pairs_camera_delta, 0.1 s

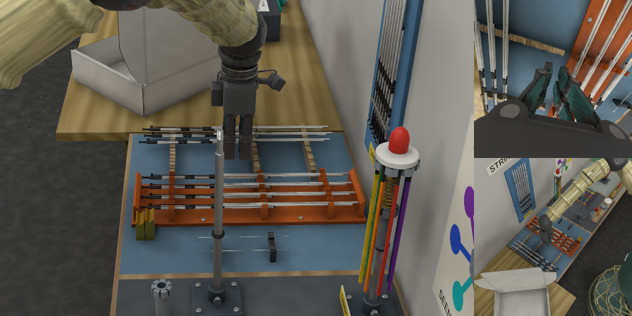R 0 -20 1416, -3 84 54, 5 54 -84, 13. Camera 820, 3 -84 -54

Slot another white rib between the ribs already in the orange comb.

position x=-8 y=-29 z=+46 rotation rx=+0.1 ry=+0.0 rz=-0.1
